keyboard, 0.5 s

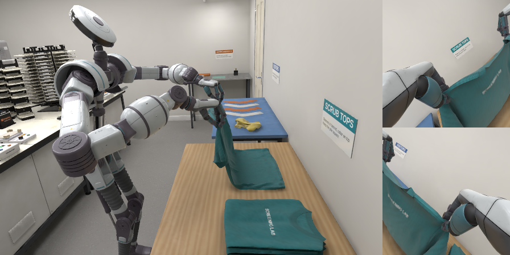R 99 397 1111, 40 91 12, 88 -42 25, 0, tips 21 49 154, 31 65 156, 4 59 153. L 140 394 1512, 37 90 -21, -80 43 43, 0, tips 18 -50 153, 30 -62 155, 4 -61 154. Base. Camera 763, -2 35 94, 100 7 0

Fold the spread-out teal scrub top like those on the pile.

R> a36 f51 w4 k1 j2 L> a36 f51 w3 i1 j2
